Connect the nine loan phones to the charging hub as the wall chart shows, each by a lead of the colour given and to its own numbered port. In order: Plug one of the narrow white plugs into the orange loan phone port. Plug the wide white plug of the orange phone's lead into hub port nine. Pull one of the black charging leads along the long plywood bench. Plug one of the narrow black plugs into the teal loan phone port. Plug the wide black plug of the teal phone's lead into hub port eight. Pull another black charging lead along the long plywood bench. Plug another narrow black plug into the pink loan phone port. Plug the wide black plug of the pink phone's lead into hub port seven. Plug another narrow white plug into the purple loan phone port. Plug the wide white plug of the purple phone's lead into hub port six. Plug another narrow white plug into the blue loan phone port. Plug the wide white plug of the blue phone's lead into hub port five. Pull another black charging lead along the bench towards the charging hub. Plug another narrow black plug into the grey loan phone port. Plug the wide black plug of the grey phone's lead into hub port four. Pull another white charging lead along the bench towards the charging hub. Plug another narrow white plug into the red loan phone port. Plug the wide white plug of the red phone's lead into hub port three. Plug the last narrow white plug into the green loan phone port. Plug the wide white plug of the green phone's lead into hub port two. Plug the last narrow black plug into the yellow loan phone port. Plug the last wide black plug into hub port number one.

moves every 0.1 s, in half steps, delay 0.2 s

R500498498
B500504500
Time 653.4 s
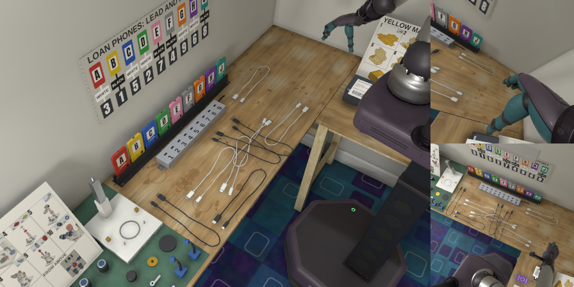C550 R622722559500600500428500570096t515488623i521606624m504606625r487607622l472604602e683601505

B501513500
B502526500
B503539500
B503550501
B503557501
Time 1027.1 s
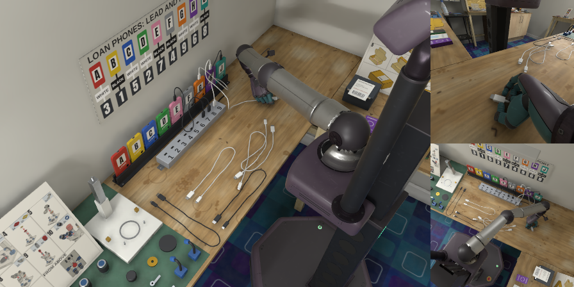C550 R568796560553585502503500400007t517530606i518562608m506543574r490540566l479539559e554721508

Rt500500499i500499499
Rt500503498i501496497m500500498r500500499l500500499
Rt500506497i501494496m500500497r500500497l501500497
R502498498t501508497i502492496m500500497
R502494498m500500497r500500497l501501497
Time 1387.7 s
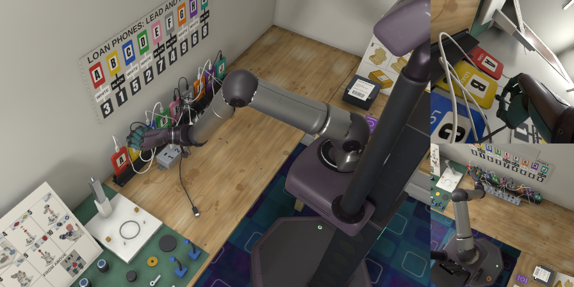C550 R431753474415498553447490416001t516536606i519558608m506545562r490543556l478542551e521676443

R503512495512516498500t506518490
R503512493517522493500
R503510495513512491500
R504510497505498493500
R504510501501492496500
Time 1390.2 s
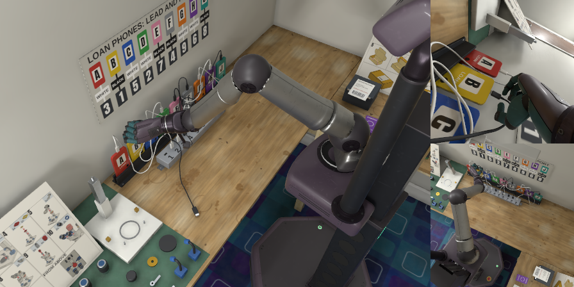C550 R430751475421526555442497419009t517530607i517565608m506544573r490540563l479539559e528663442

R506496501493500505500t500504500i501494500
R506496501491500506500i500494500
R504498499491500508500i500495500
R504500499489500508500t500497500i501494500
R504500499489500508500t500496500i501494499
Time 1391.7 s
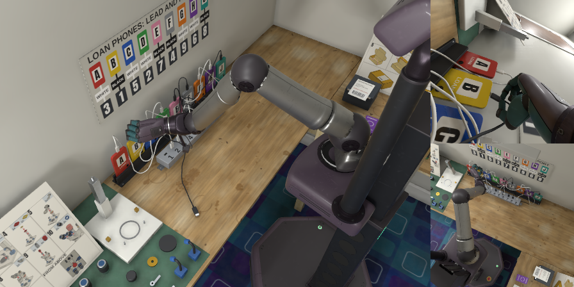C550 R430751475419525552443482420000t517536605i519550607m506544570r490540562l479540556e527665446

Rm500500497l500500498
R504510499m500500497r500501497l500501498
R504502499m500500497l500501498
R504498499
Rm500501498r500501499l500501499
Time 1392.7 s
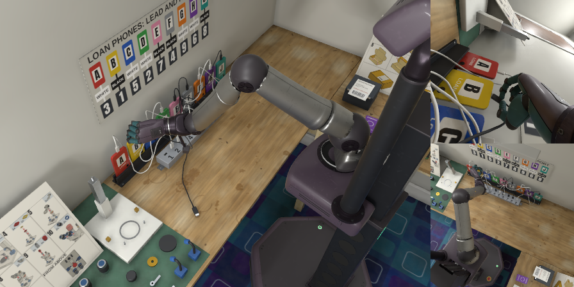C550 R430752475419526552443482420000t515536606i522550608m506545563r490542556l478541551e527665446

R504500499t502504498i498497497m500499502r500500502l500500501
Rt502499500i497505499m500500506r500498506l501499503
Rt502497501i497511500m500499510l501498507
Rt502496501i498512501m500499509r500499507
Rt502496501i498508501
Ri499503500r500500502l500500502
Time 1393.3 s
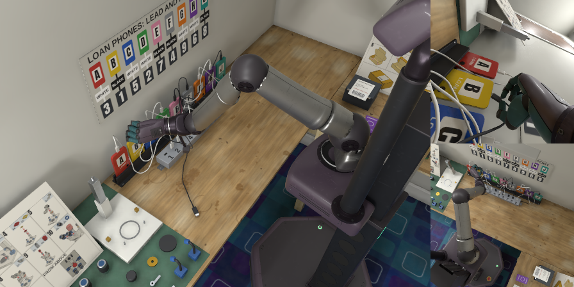C550 R430752475419526553443482420001t516534606i519557607m506544571r490540562l479540556e527665446

Rt503498501r500500502
Rt503499500
Rt503500500
R502498500
hold
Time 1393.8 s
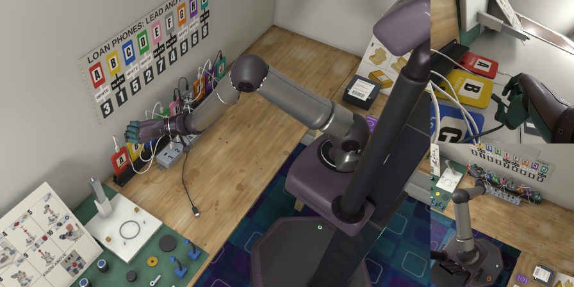C550 R430752475419526552443483420007t517530607i518563608m506543574r490540566l478539559e527665445

R504496497
Rt502501500
hold
Rt502502500
hold
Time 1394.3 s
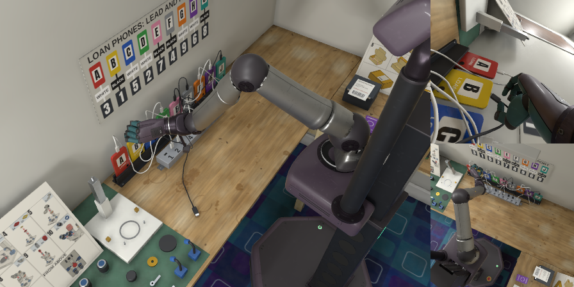C550 R430751475419526552443483420007t518530607i518563608m506543574r490540566l478539559e527665445

hold
hold
Rt501502499
hold
R505498505506500497500t500505499i501495500
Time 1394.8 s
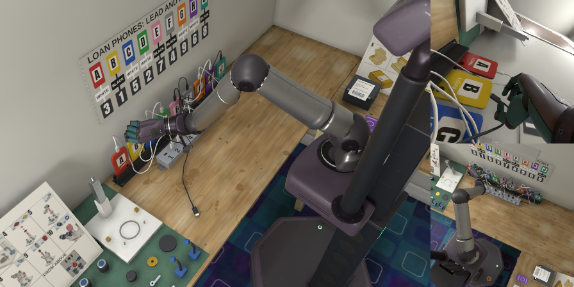C550 R430751475419526552443483420006t518531607i518563608m506543574r490540566l478539559e527665445

R509496513515500491500
R509496517517500491500t500504500i500495500
R509494513509500496500i500495500
R506496509500500502500i501495500
R505496505493500505500t500497500i500499500
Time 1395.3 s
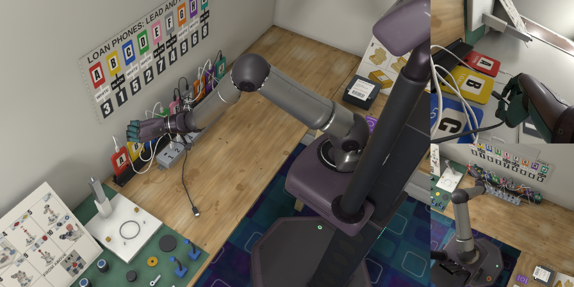C550 R431751476420526554442490419000t518536606i518558608m506543574r490540566l478539559e528664444

R497498494491500506500t500501499i501497498m500500499r500500499
R487498476489500506500t500505498i501495497m500500497r500500497l500500498
R482502469491500506500t500507497i501493497l501500497
R489506476m500500497r500500497
R498512488m500500497r500500497l501501498
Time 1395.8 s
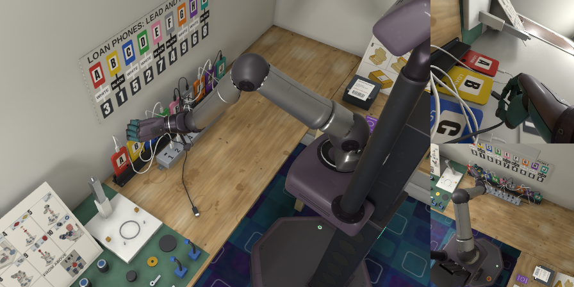C550 R430751475419526553443485420000t518537606i519554607m506543572r490540564l478539558e528664445

R504514499t502504498i501496498m500500497l501500498
R504518501m500500497r500500497l500500498
R504520501t503504499m500500497l500500498
R504520501m500500497r500501497l500500498
Rm500500497r500501497l500501498
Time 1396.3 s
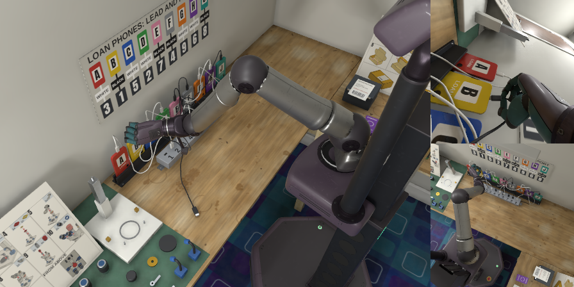C550 R429751473419525552443482420000t515540604i520551606m507543568r490540560l479540554e527666445

R505512503i500495498l500501498
R505504505m500501498r500501498
R505500505
hold
Rm500501499r500501499l500501499
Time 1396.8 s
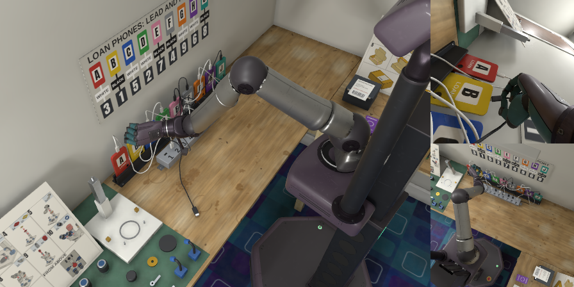C550 R429752473419526552443482420000t514541604i519552607m507544564r490541557l478541552e526666445

Ri501495498
hold
Rt503504499r499501500
hold
R505502503t503501500i500499499m500500502r500499502l500499501
R505500503t503495502i499506500m500498507r500499504l501498505
Rt503491504i499511501m500497508r501497507l500499506
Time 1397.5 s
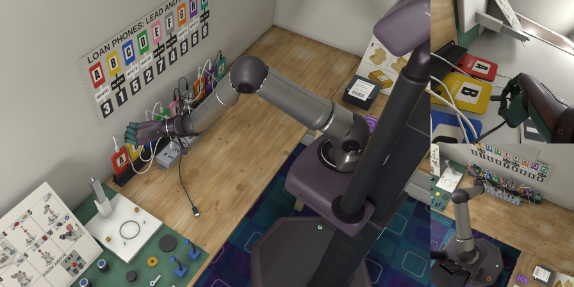C550 R429752473419526552443483420000t515541604i520551607m507545562r490543556l478542551e527666445

R504498501t503491502i499511501m500499508r500498507l501498507
Rt502493501i499509501r500499505
R506494499i499503500m499501504
Rt500499500i499500500r500500502l500500501
R504496499t499501500i500498500r500500501
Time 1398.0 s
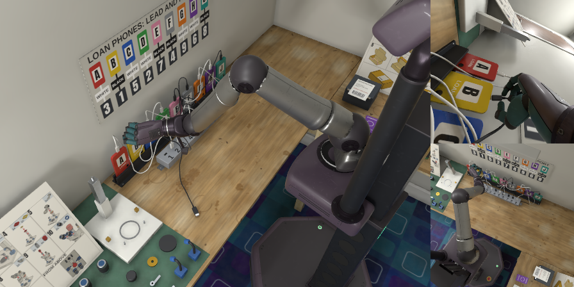C550 R429752473419526552443483420006t518532607i518563608m507543572r490540564l479539559e527665445

hold
hold
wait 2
R500496500509500494500t500504500i500494500
R500494500516500489500
Ri501494500
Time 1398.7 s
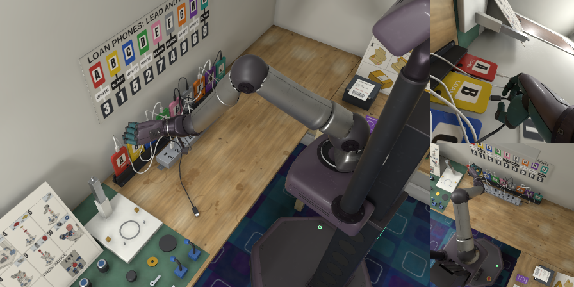C550 R429751473419526552443483420006t517532607i518562608m506543574r490540566l478539560e527665445

R502494500506500497500t500502499i501494499
R502498500496500503500i501494499
R502498502491500508500t500502500i500494499
R507500507489500508500t500497500i500495499
R510502512489500508500i501495499
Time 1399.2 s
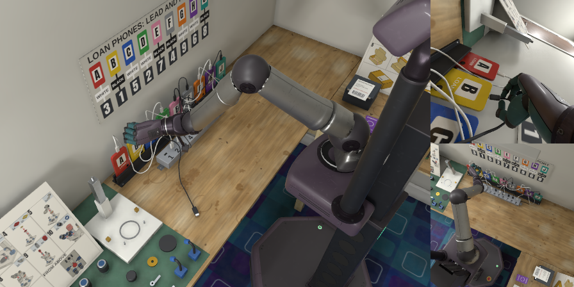C550 R429751473420526554442490419000t517536606i519554608m506543574r490540566l478539560e528664443

R510504510t501500500i500499499
R507508505t501504499i501498498m500500499r500500499l500500499
R504510499t501507498i501496497m501500497r500500497l501500497
R502512498t501507497i501494496
R504514499m500500497r500500497l501501497
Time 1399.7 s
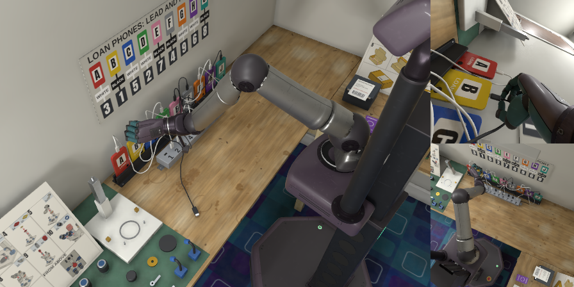C550 R430751474419525553443482420000t517535606i519552608m506543574r490540566l478539559e527665445

R504516501i501494497m500500497r500500497l501501497
R504518501m500500497
R504520501m500500497r500500497l500500498
Ri501493496m500500497r500501497l500500498
hold
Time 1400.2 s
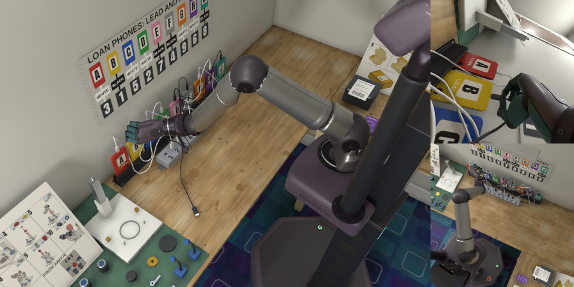C550 R429751474418525552443482420000t516538605i519552608m507543569r490540561l479540555e527666445

R506506501t503504498m500500497r500501498l500501498
R506500501
hold
R504500499m500501498r499501499l500501499
hold
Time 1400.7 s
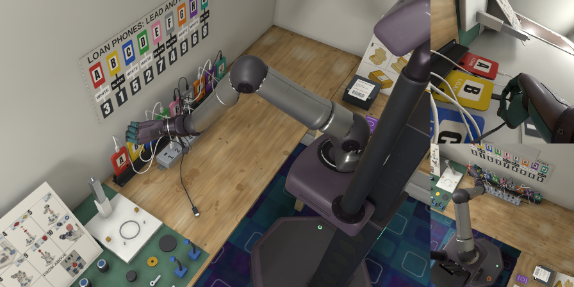C550 R430752474419525552443482420000t516539605i519551607m507543565r490541558l479541552e526666446

hold
R504502499t501504499m500501499r500501499
R504500499t501502500i500499499m500500502r500500501l500499501
Rt501497501i499506500m500500504r500499504l501498505
Rt501493503i499511501m500499510r500498508
Rt501492503i498512500l501499507
Rt501493502l500499504
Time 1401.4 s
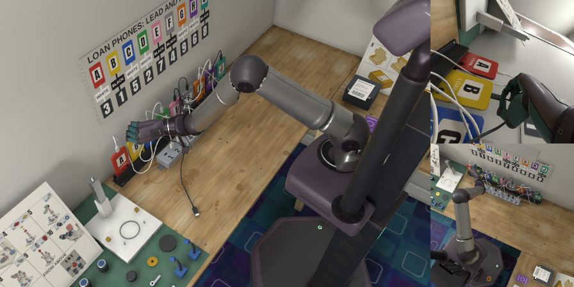C550 R430752474419525552443482420000t517539605i519551607m507544565r490541558l478541553e527666445

Rt501496500i499503500m499500502r500500502
Rt501499499m499500502r500500502l500500501
Rt500501499i500499500
Ri500499500
hold
R504494499t500501500
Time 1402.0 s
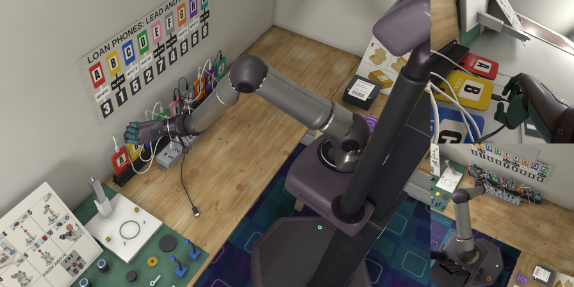C550 R430752474419525552443483420007t518531606i518563608m506543574r490540566l479539560e527666445

hold
R504494499
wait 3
R520492488498500500500t499494501i499505500
R540488476496500501500
R565488457484502493500t500496500
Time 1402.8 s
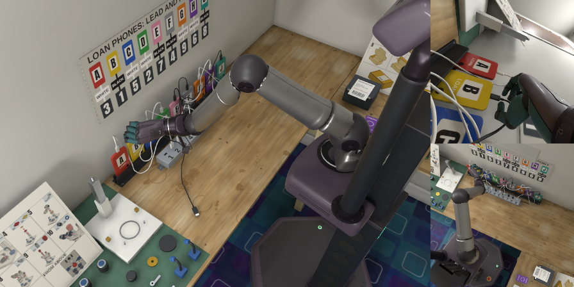C550 R430751474419525552443483420006t518532606i518563608m506543574r490540566l479539560e527665445

R581492444470502483500
R590504438454502470500
R589514434441502460500
R586526439436502451500
R580532440433500448500
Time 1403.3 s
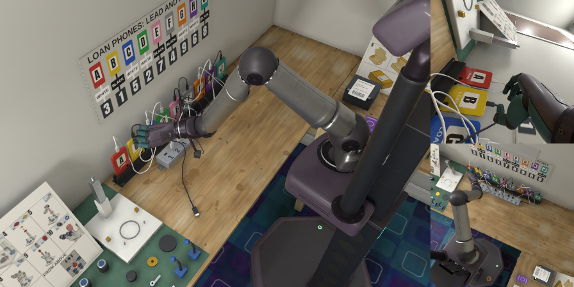C550 R442751466422538549441476423013t517527607i517568608m506544575r490540566l479539560e533656444

R575538443435498445500
R571542444436496443500e534480549
R567546446440496440500
R564548449442498440500
R560548452443500438500
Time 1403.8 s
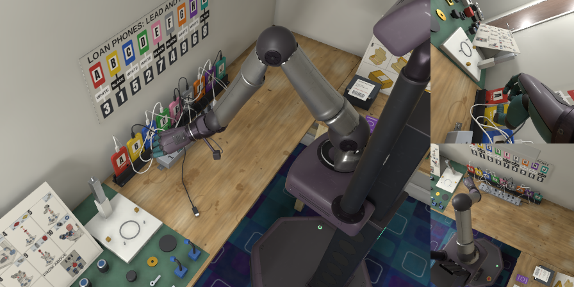C550 R458759452443579521430467437013t517527607i517568608m506544575r490540566l479539560e543647450

R558552452445502435500e491526547
R554554453446504433500e475534529
R554558451446506433500e460544512
R552560451446510433500
R552564451449512434500
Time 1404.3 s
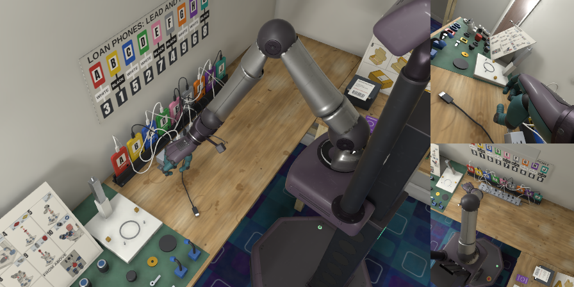C550 R472771440482597485418477448013t517527607i517568608m506544575r490540566l479539560e544650460

R546564453459512447500
R538560456472508463500
R527542470486506478500
R515522485
hold
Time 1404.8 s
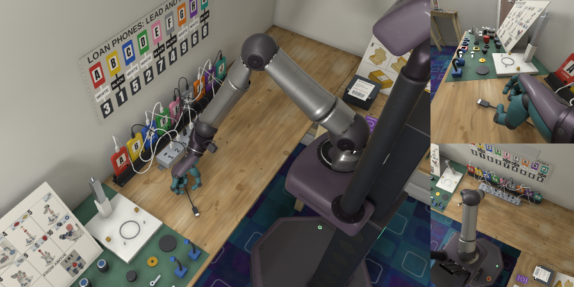C550 R482783429518587454409497458013t517527607i517568608m506544575r490540566l479539560e534661461

hold
hold
R508516480500502500500
R515530462500506502500
R518540458
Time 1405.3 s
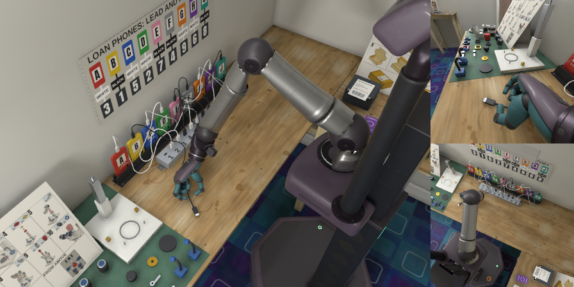C550 R484786427522585452408500460013t517527607i517568608m506544575r490540566l479539560e532664461

R514538469
R509534484
R505530493500500500500
R504524497
R504518499
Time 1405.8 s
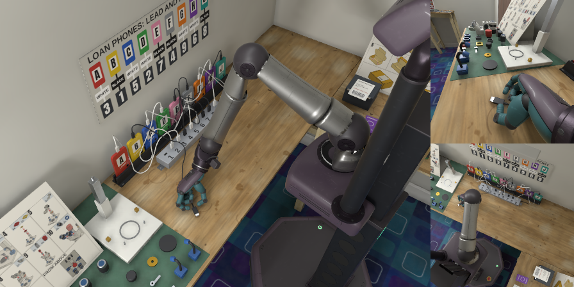C550 R486794421520585451407500462013t517527607i517568608m506544575r490540566l479539560e529668462

R504510499
R502504500
hold
Rt499499500
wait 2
Rt500505500i501496500
hold
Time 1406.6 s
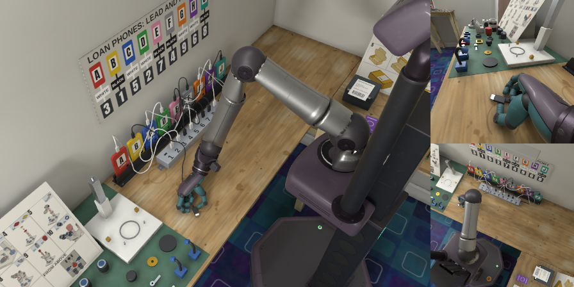C550 R486797421520585451408500462014t518526606i517567607m506544575r490540566l479539560e528671462

Ri501495500
Ri500496500
Ri500496500
Rt499498500i500496500
Rt499496500i500496500
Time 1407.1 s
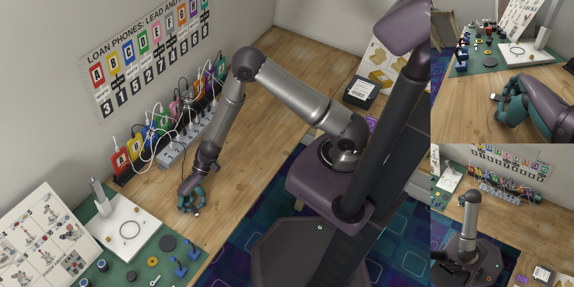C550 R486797421520585451408500462006t518531606i518562607m506544575r490540566l479539560e528671462

Rt499498500i499500500
Rt500503499i500498499m500500499r500500499
Rt500507498i501496498m500500497r500500497l500500497
Rt500509497i501494497l501500497
Ri501493497m500500497r500500497
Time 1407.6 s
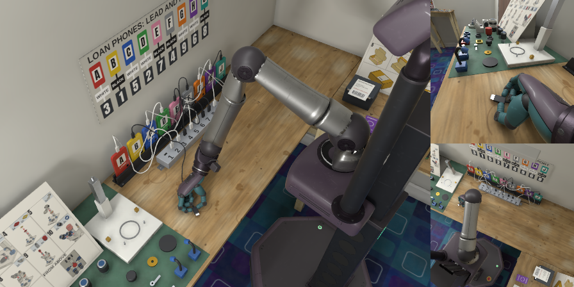C550 R486797421520585451408500462006t518530606i518559607m506544574r490540566l479539559e528671462

R502498500t500507497m500500497r500500497l501501498
R502494502m500500497l501500498
R502486500m500500497r500500497l500500498
R502476500t500505498i501494497m500500497r500500497l500500498
R502466500t500503499i501496498m500500497l500500498
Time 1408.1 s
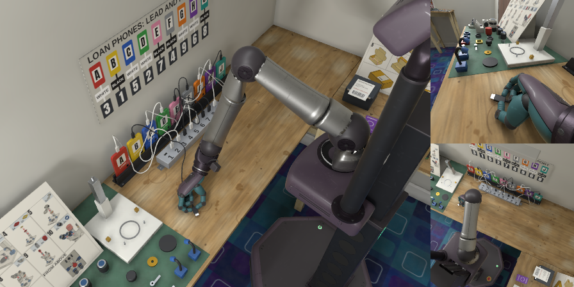C550 R486796421520585451408500462004t518533606i518560608m506544569r490540561l479540555e528671462

R504458499t500502499m500500497r500501498l500501498
R502460500m500501498
R502472500r500502499l500501499
hold
hold
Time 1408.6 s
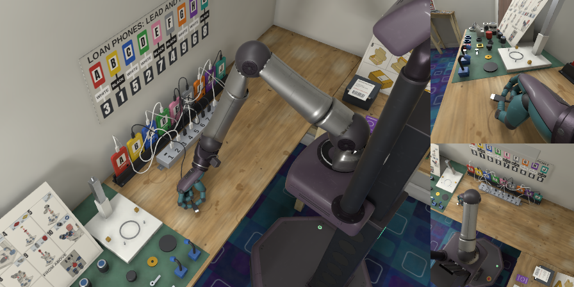C550 R486790421520585451407500462004t518533606i518560608m506544565r490541558l479541552e531666461

hold
R498476511510492510500
R492454522522484520500
R485442538535476532500
R481446548542470541500
R476456557547466546500
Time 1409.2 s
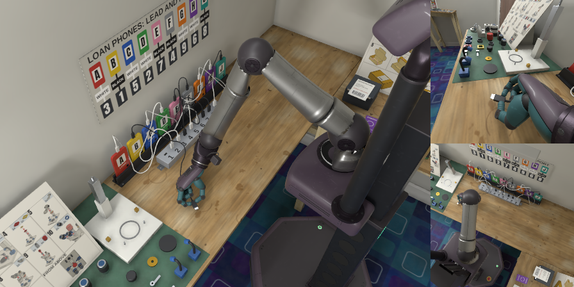C550 R485786422518588456409498459004t518533606i518560608m506545564r490542558l478541552e533661459

R473462562548466550500
R470468567551468551500
R471472571551470551500
R469476573553472551500
R468478575555472551500
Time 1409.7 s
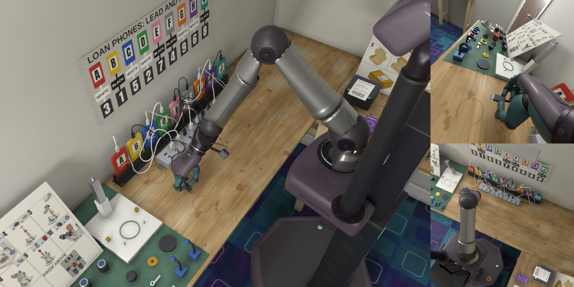C550 R479778435494599487423488438004t518533606i518560608m506545564r490542558l478541552e541652458

R466484578556476548500
R466488578560478548500
R464492578564484545500
R462496579567490542500l500500501
R461500581569492540500
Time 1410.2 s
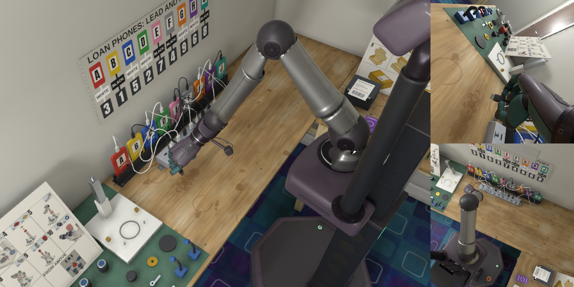C550 R471774451460590520440491421004t518533606i518560608m506545564r490542558l478541552e543649458

R459508581570494535500t500503498r499501500l500501500
R458516577565494528500t500504498i501495497m500500499r499501499l500501499
R460526569554494518500t500505498i501494497
R465530552536496509500t500506497i501493496r500501499
R474532535i501492496m500500499l501500499
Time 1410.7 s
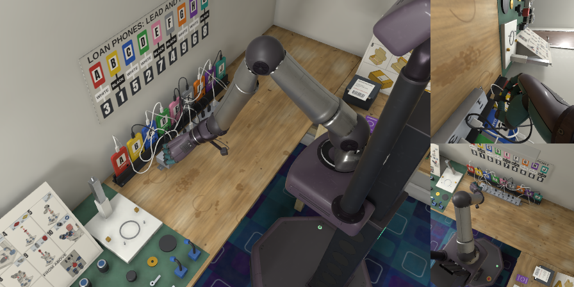C550 R461774468438560551445514418004t518533606i518560608m506545564r490542557l478542552e535655447

R485524519508498500500i501492497r500501499
Rt500504498i501495498r500500499
Rt500503499
Rm500500501r500499501l500499501
Rm500500502
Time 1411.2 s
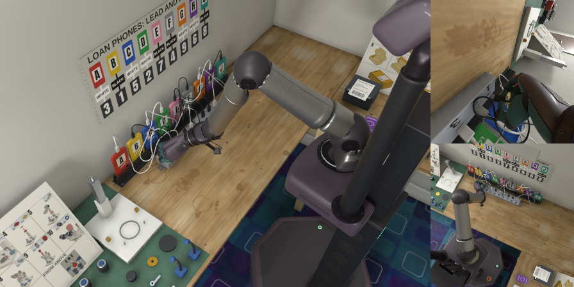C550 R456779476435548559446525420004t518533606i518560608m506545563r490543556l478542551e528663445

R502498500
R502500500
R502504498500502502500
R502506498
R502508498
hold
